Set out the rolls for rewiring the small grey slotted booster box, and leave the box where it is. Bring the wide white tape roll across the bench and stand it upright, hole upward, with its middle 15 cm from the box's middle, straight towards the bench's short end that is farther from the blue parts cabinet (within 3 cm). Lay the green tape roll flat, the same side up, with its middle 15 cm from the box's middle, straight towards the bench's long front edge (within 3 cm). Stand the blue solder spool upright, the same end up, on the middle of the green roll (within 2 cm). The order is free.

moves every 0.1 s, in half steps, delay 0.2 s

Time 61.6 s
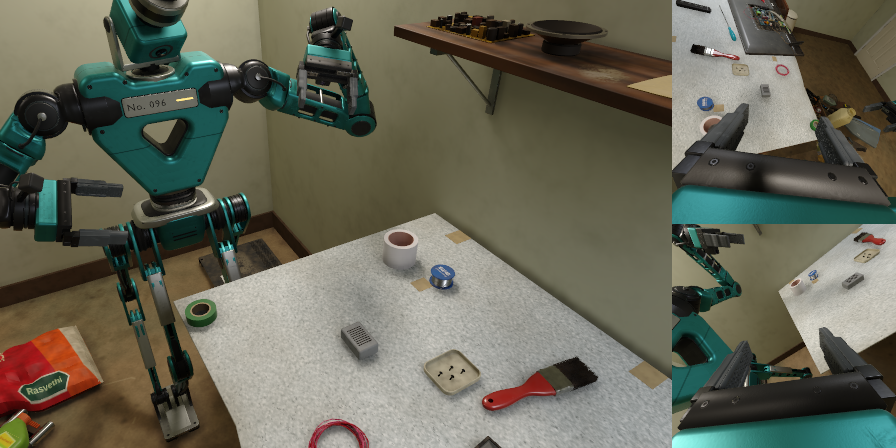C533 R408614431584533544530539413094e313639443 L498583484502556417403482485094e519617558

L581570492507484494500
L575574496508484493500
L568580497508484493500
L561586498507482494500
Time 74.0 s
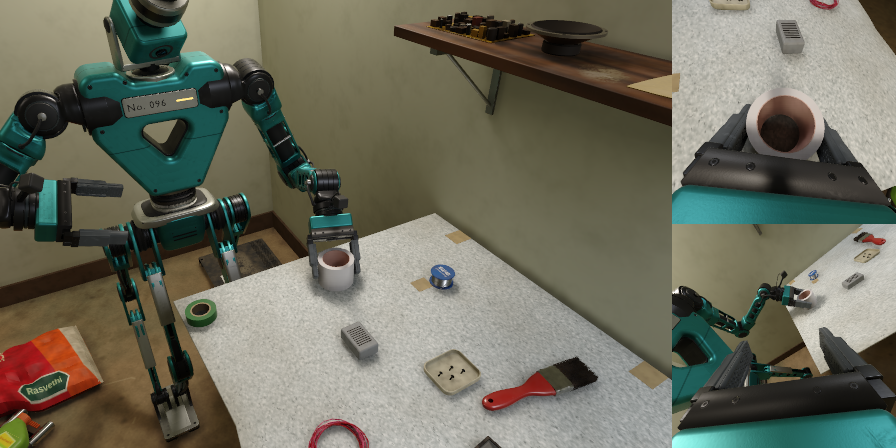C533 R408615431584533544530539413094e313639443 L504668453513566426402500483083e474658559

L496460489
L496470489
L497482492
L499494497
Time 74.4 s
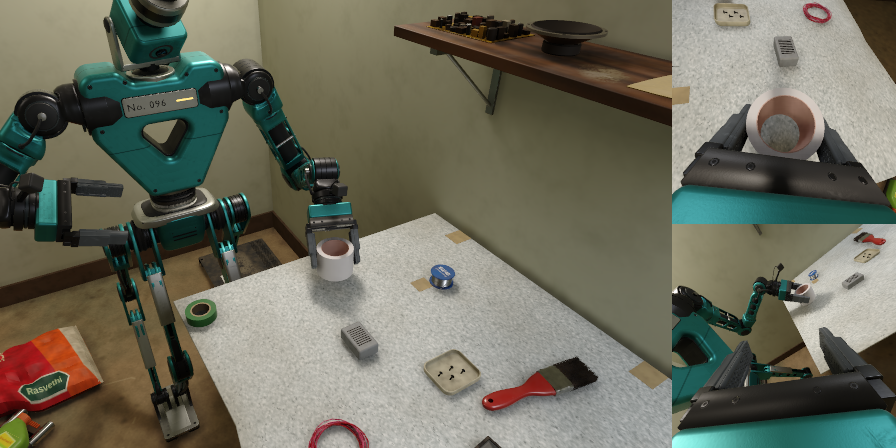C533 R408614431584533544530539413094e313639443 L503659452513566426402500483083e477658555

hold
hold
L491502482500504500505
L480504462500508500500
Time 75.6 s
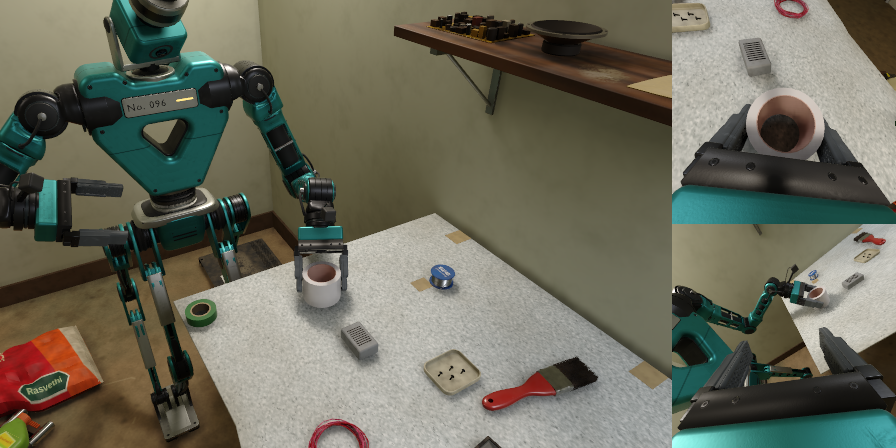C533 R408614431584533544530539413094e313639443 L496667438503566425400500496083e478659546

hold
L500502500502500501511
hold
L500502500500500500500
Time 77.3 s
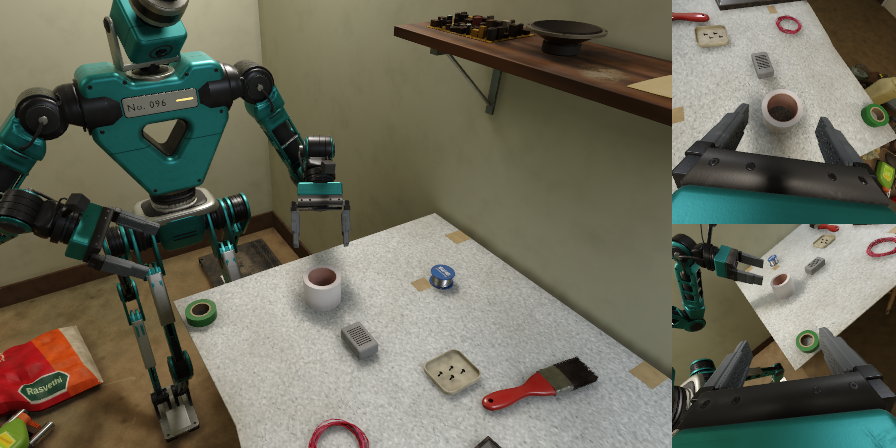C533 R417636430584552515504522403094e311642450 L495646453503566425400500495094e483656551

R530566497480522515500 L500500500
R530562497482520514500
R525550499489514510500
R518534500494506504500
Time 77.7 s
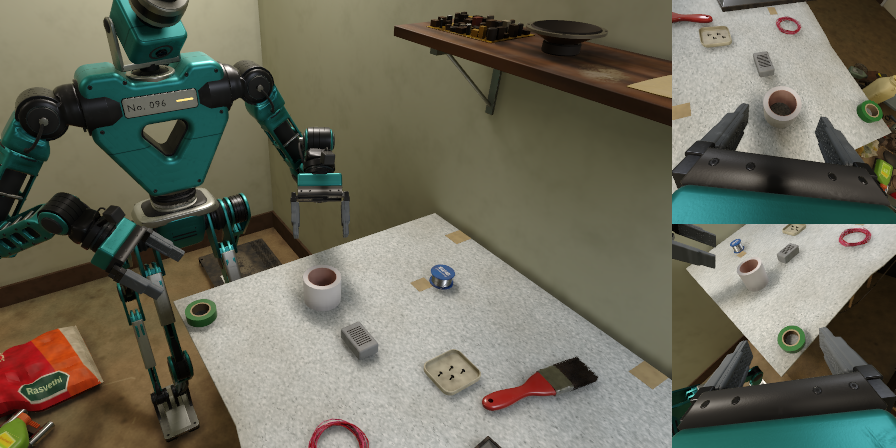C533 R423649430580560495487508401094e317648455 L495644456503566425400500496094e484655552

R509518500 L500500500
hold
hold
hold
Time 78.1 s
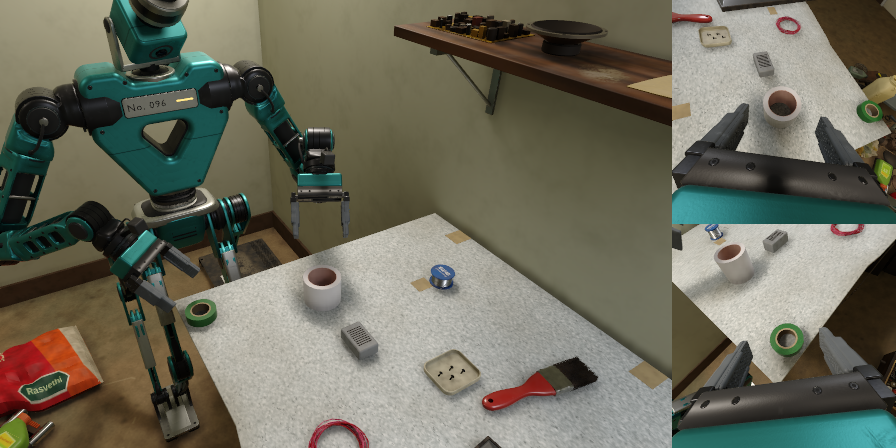C533 R428659430575564484479500402094e321653459 L495644456503566425400500496094e484655552

hold
R508514497
R518528495
R527536495499500502500
R529536494
R525532494
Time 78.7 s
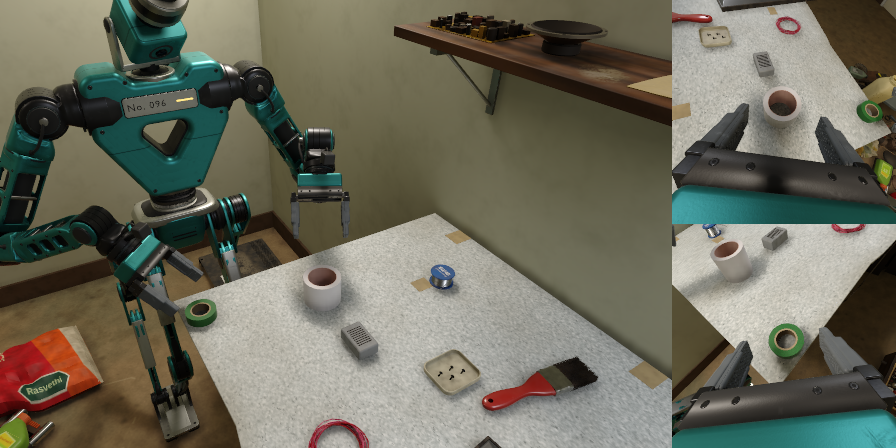C533 R430662429575564484479500402094e323653459 L495644456503566425400500496094e484655552

R518524495500500500489
R512516497
R510510498
hold
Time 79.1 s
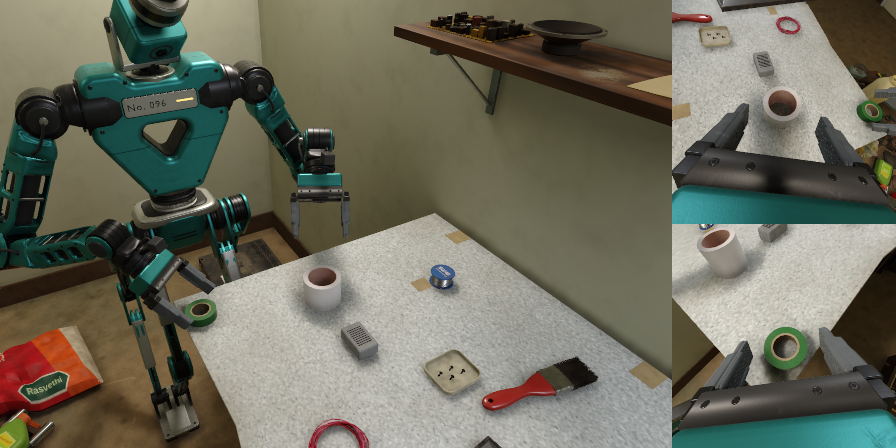C533 R435669428575564484479500402094e327656460 L495644456503566425400500496094e484655552

hold
R500500500500500500472
hold
hold
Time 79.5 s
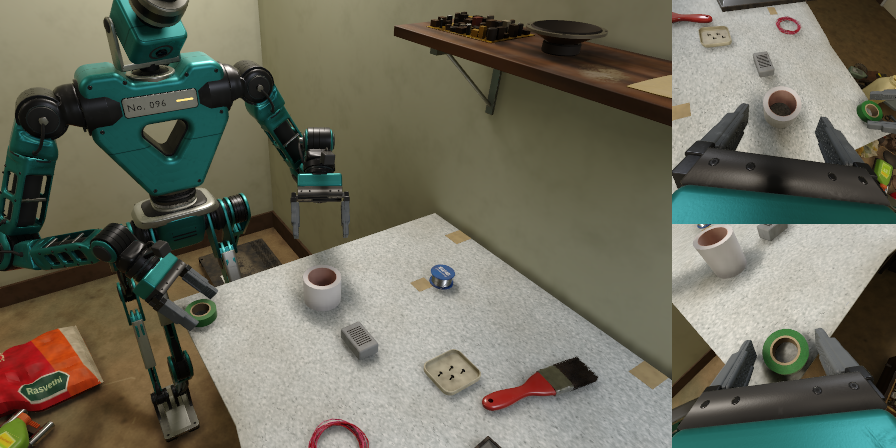C533 R436670428575564484479500402083e328656460 L495644456503566425400500496094e484655552

hold
hold
hold
R500498500500500500493
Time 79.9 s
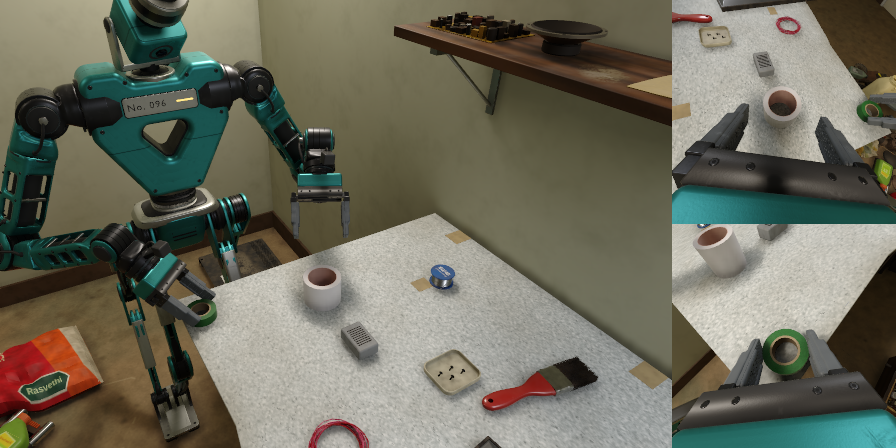C533 R436670428575564484479500402060e329656460 L495644456503566425400500496094e484655552

R500488500
R504474497
R511462492
R518454484
R521460483
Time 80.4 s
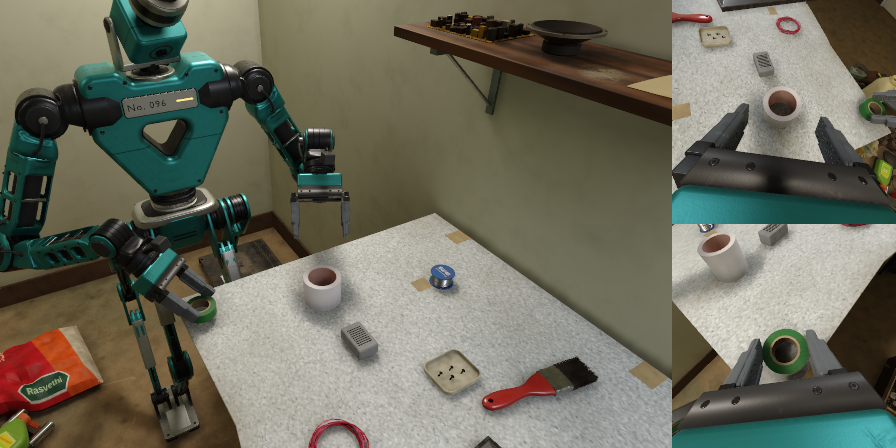C533 R437666427575564484479500402060e329656459 L495644456503566425400500496094e484655552

R520474485
R513488491
hold
hold
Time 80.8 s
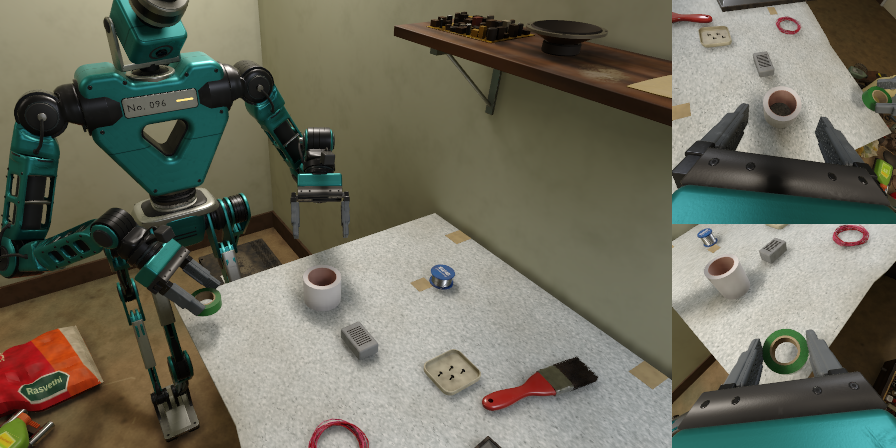C533 R441659424575564484479500402060e336656453 L495644456503566425400500496094e484655552

hold
R514500489500500500505
R530500474
R550500459500502500500
R564498448
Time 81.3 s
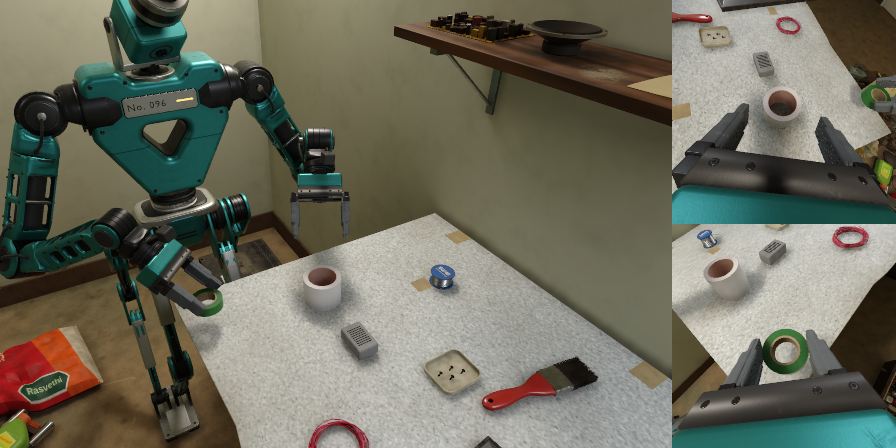C533 R442659423575564484479500402060e338656452 L495644456503566425400500496094e484655552

R574498442501502498500
R577500439501502498500
R578500437
R578498437498502499500e581472474
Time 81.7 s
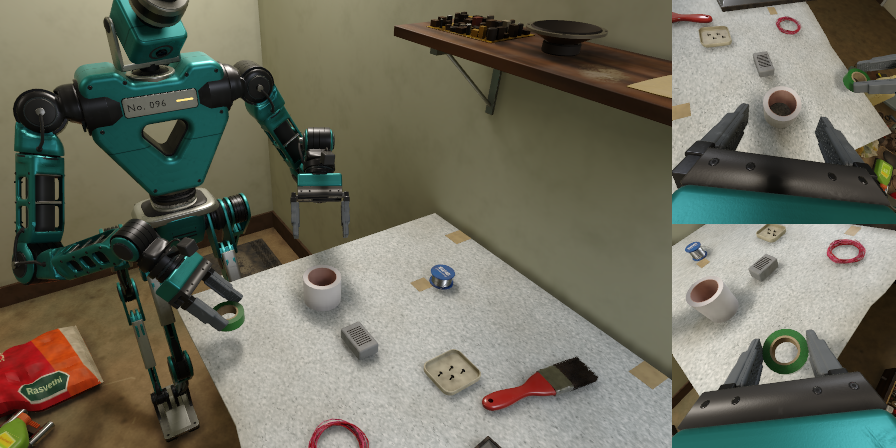C533 R454659414575564483478500402060e352654445 L495644456503566425400500496094e484655552

R576502436498504499500e580468480
R573510439e574464479
R559520450500502500500e560468486
R543530465
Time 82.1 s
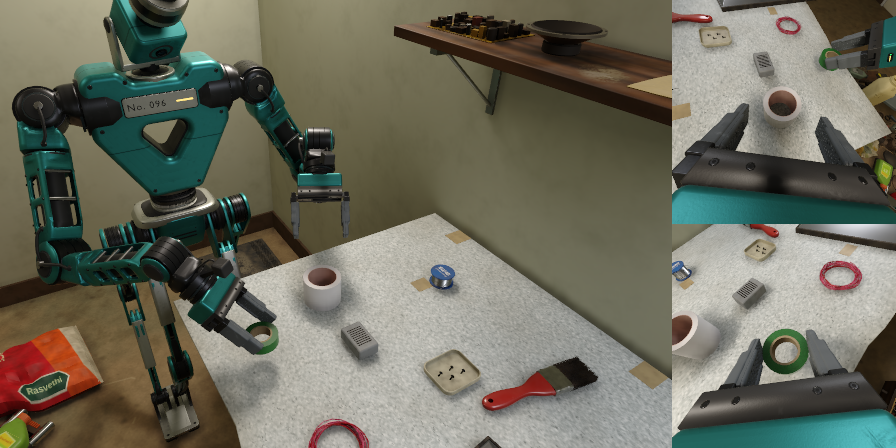C533 R473659399575564482477500403060e369647439 L495644456503566425400500496094e484655552

R525532479
R512532488
R504528495
R500520500
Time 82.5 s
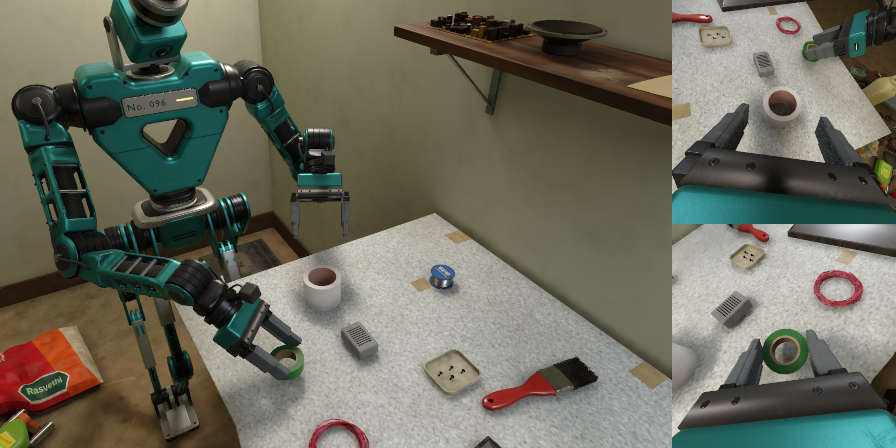C533 R483665391575564482476500403060e379642437 L495644456503566425400500496094e484655553

R500514500
R500510500
R500506500
R500502500500500500527
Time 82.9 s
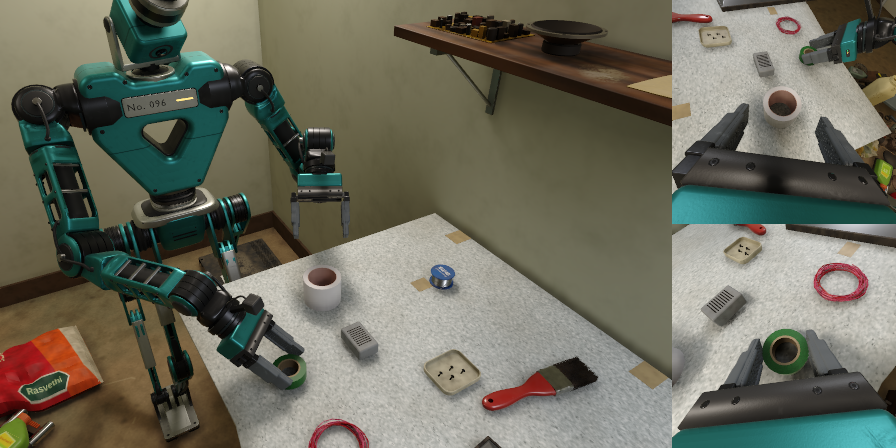C533 R484669390575564481476500403060e380642438 L495644456503566425400500496094e484655553

hold
hold
hold
hold
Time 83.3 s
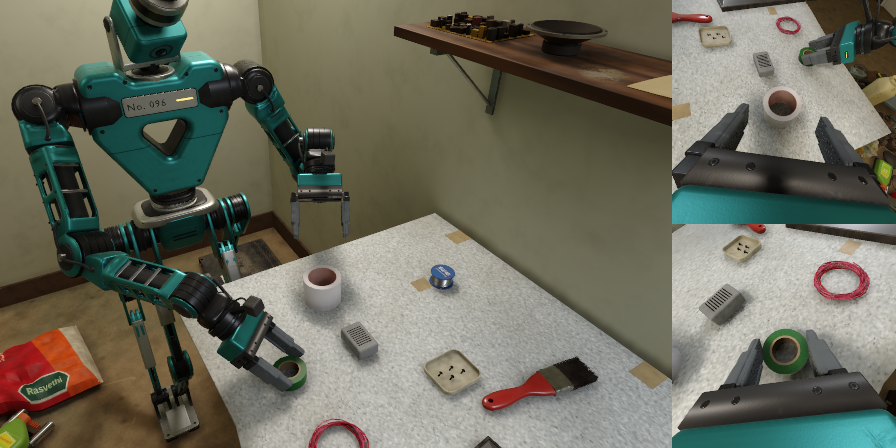C533 R484670390575564482476500403064e380642438 L495644456503566425400500496094e484655553

hold
hold
hold
R485494504500500500507 L522500499
R467488509 L547502498500498500500
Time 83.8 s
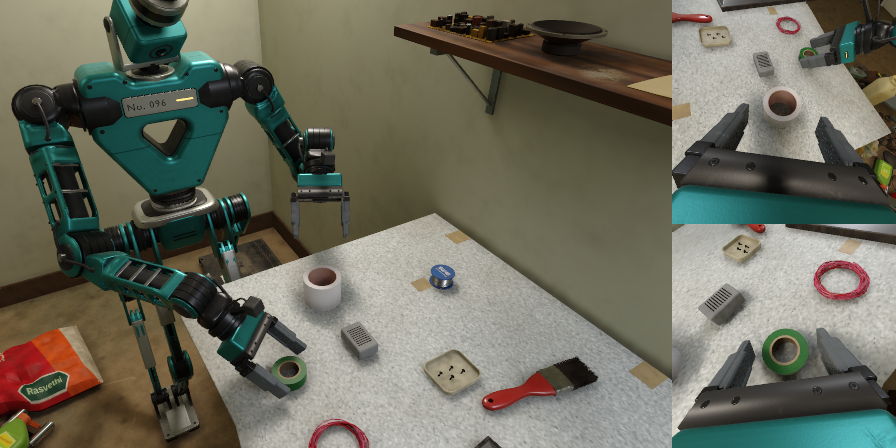C533 R484670390575564482476500403087e380642438 L495644456503566425400500496094e484655553

R447484510 L573504499498496499500
R432478508 L594506498498494499500
R420474502 L605508498498492499500e523488498
R413474497 L609512503496492498500e520490494
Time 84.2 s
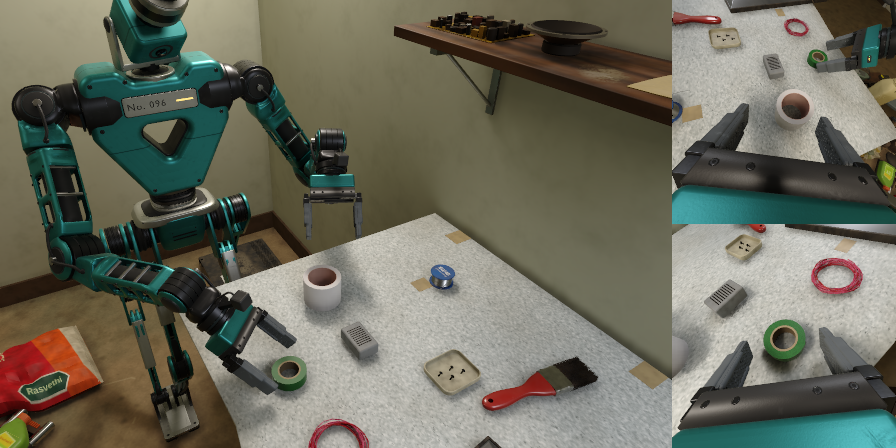C533 R477668391575564481476500403094e373645438 L504644455505566425400500494094e487654553

R410476489 L609516507496492498500
R415476480 L608518509498492499500
R419480475 L607522513497492501500
R424482473e445494499 L605528516496492500500
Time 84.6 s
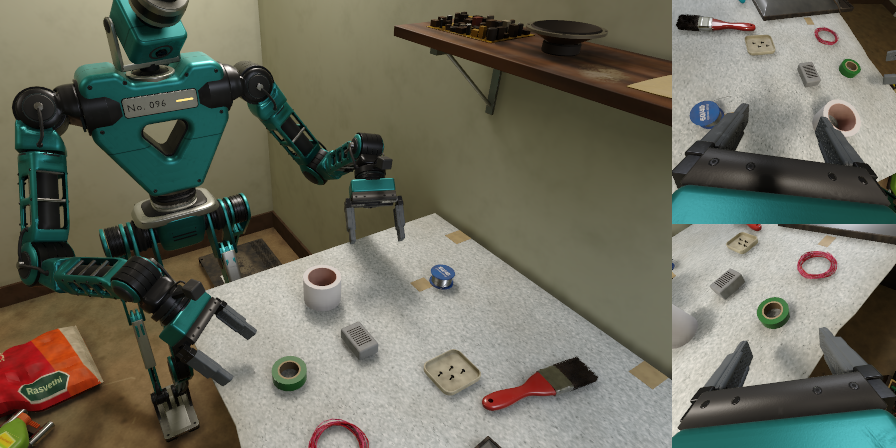C533 R461663391575564481476500403094e357648437 L525647456508564424401500490094e492651553

R440486478 L597532519496492498500
R460490486 L587534521499494497500e513492491
R479496492 L564530519500496500500
L542520513
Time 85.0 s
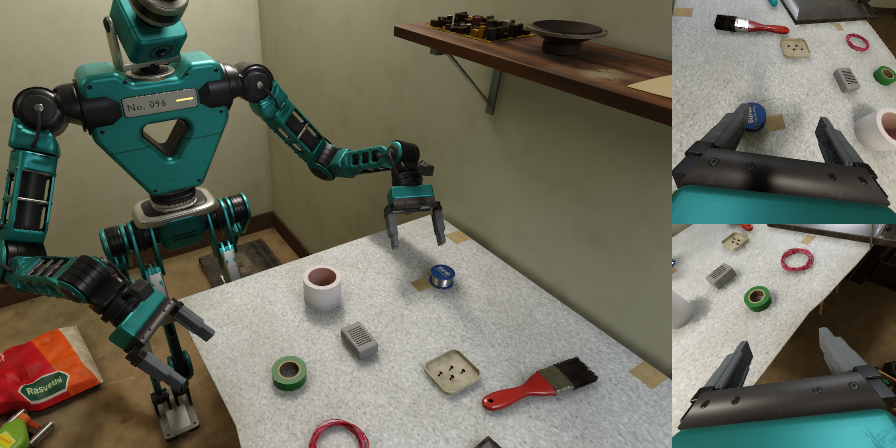C533 R443658386575564481476500403094e345647437 L551653459513562423401500483094e497647552

L521508508
L505502503501498498500
hold
hold
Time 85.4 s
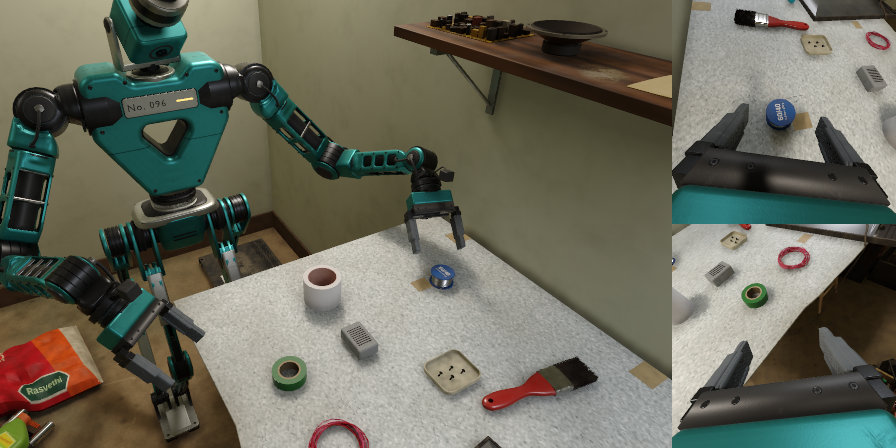C533 R440658385575564482476500403094e343647436 L561657462514562423402499482094e500646550

hold
L502514490
L506530478
L508540468
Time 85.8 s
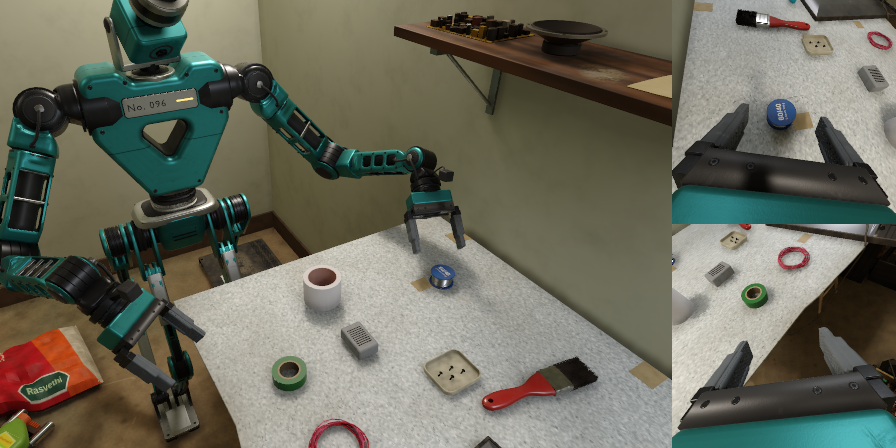C533 R440658385575564482476500403094e343647436 L561657462515562423402500481094e499646550

L507542466498500499500
L506536472
L505528480500500500481
L502518486
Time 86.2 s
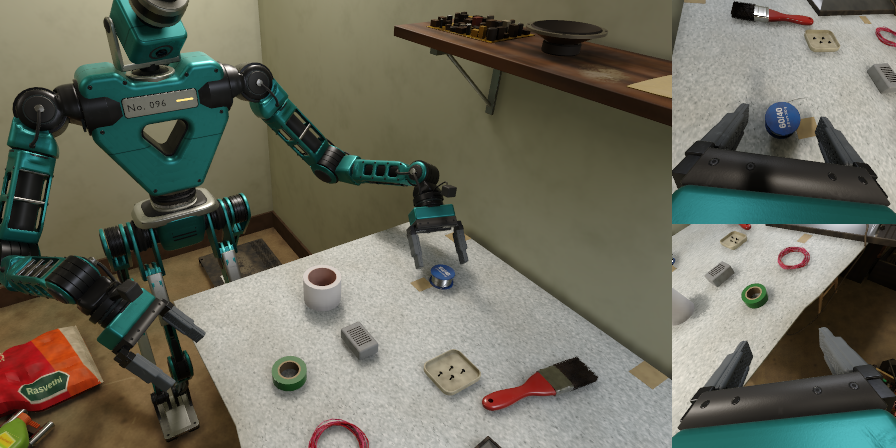C533 R440658385575564482476500403094e343647436 L562665456515562423402500481094e499647545

L501512489
L503506495
hold
hold
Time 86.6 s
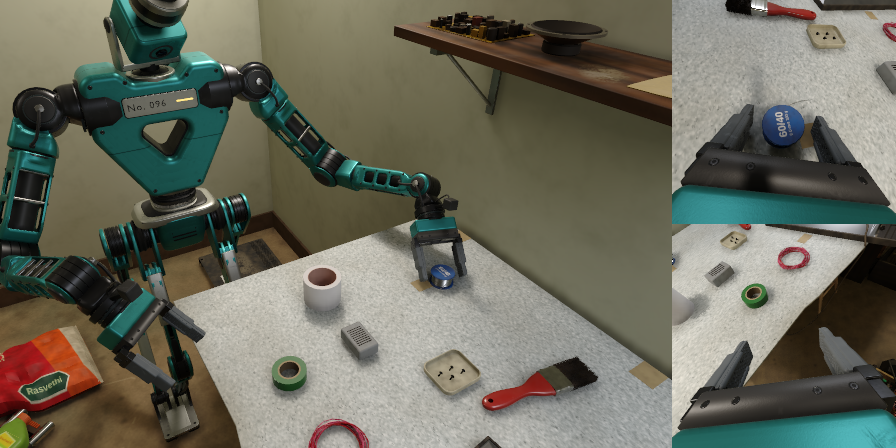C533 R440658385575564482476500403094e343647436 L563670453515562423402500481077e499647542

L500500500500500500472
hold
hold
hold
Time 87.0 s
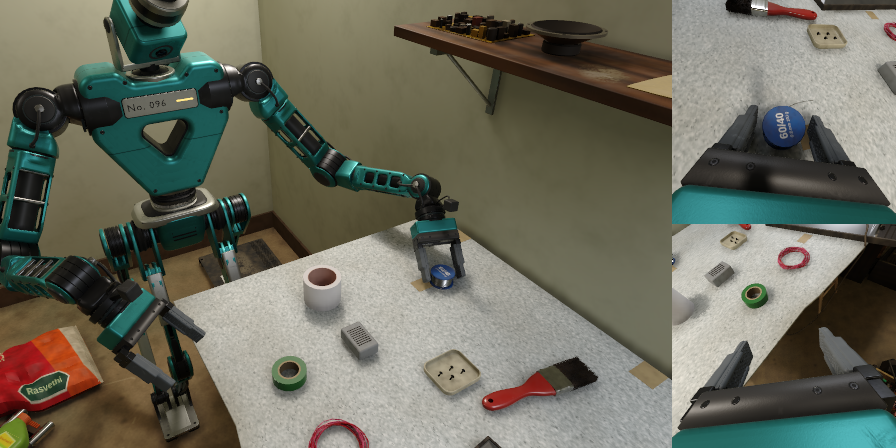C533 R440658385575564482476500403094e343647436 L563670452515562423402500481066e499647542

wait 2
L499498502500500500492
L498488499
L496474498
L491458491e503498495
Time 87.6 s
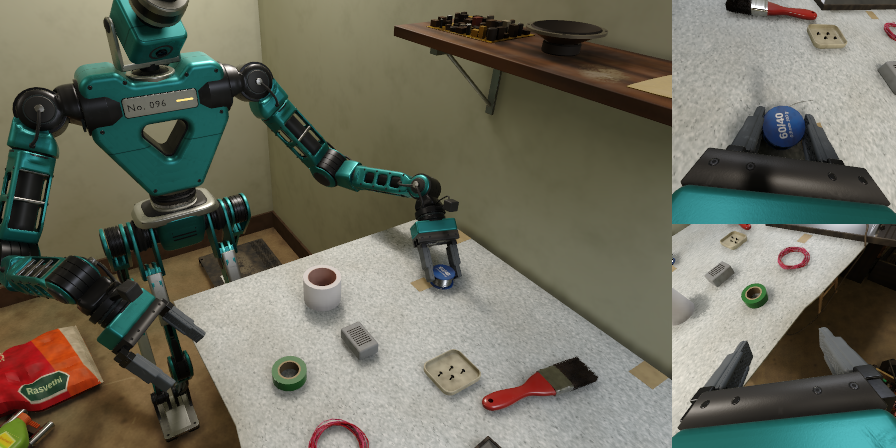C533 R440658385575564482476500403094e343647436 L563670452515562423402500481052e499647542

L483452485
L478460481
L481472484
L489486490
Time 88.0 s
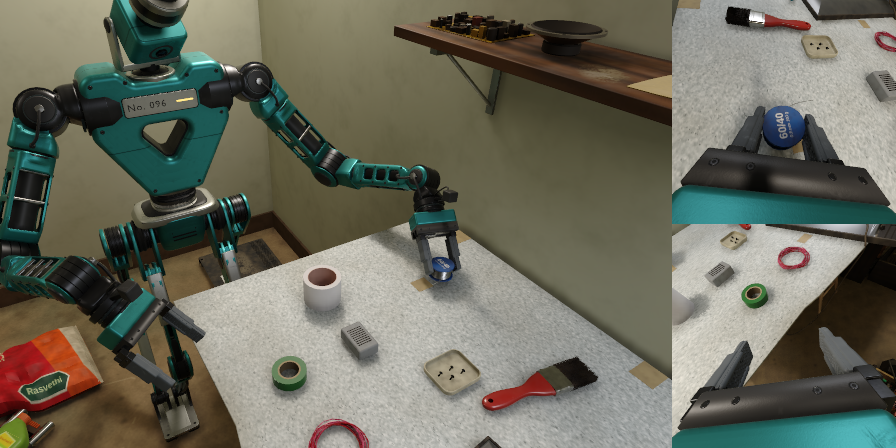C533 R440658385575564482476500403094e343647436 L561662451515562423402500481052e500646541

hold
hold
hold
L484498488500502500505
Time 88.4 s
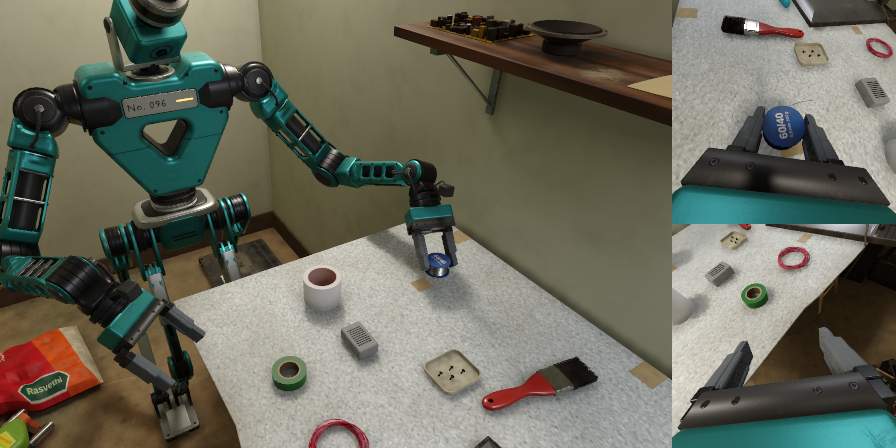C533 R440658385575564482476500403094e343647436 L558659449515562423402500481052e500646541

L464498472500506500500
L443498456500510500500
L429498444500512500500e483512470
L420498436500516500500e479512464
